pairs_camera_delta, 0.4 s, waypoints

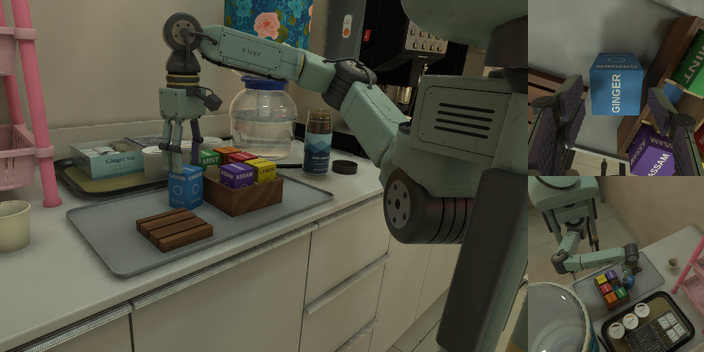R -166 -34 725, -5 94 32, 46 -27 85, 63. Base. Camera 320, 5 -94 -33

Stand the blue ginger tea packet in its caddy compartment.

position x=-1 y=+17 z=+6 rotation rx=+0.0 ry=+0.3 rz=+0.1 | base forward=+0 left=+0 turn_left=+0.0
